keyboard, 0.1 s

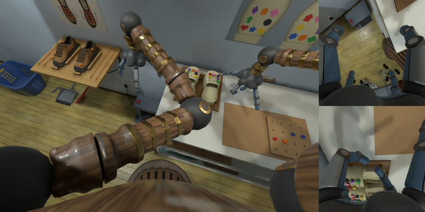R 495 729 508, 0 100 1, -89 0 -45, 30, tips 0 -24 163, 146 0 157, 0 25 163, -146 0 157. L -109 599 535, 0 100 0, 100 0 -4, 195, tips 0 110 179, 110 0 179, 0 -110 179, -110 0 179. Base. Camera 857, 0 88 48, 100 0 0

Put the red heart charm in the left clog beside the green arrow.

R> d14 f2 s19 x1
